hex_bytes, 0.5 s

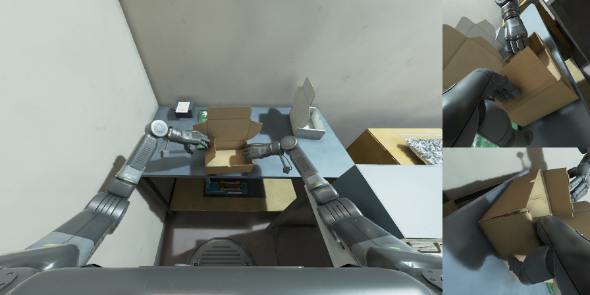R 149 636 470, -26 84 47, -96 -17 -22, 4, tips 15 41 121, 22 60 124, 4 60 124, -12 59 122, -28 61 109. L -107 554 448, 18 97 17, -96 21 -17, 60, tips 15 -7 124, 20 -79 126, 4 -85 125, -12 -87 122, -27 -89 109. Base. Head 0 50. Camera 664, 0 77 64, 100 0 0

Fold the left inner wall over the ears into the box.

800800800800800800FFF8008008008008008008008008008008008008008008007F67A88238A481E8A74AD80080080080E7C37F07FF80E7FF800800800800800800800800800800800
